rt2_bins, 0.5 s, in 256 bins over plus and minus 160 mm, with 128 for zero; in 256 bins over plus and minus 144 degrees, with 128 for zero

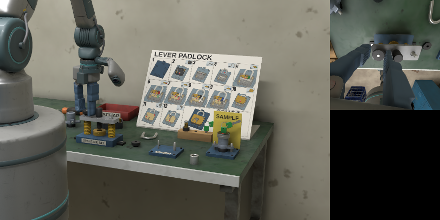R 490 115 100, 0 1 -100, -7 -100 -1, 36. Base. Camera -743 -943 518, 82 51 -25, 53 -85 1

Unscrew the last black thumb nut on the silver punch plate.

0 117 134 128 128 128 79 155 128 128 128
